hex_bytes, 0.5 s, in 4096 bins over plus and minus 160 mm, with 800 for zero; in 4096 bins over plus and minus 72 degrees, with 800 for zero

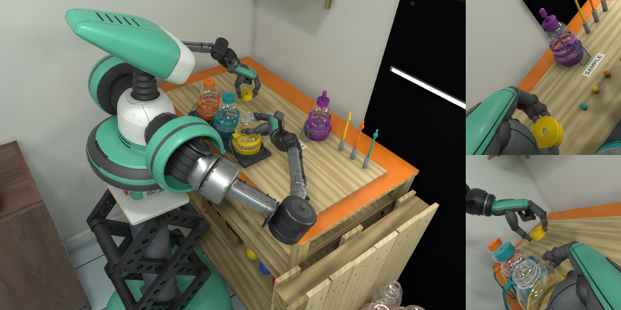R 73 840 1112, -85 34 39, 42 -1 91, 75, tips 15 7 124, 23 103 125, 6 90 125, -10 40 67, -22 39 60. L 70 831 1299, 0 100 0, -97 0 -24, 36, tips 15 -19 124, 24 -71 125, 5 -70 125, -10 -42 56, -22 -42 51. Base. Camera 1848, 1 66 75, 100 -2 0

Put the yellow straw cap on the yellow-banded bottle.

8008008008008008008468229C379B7F26E48227F46C27C07FF8027AD8128017C5D1D96550A8037FF616C61800800800800800800800800800800800800800800800800800800
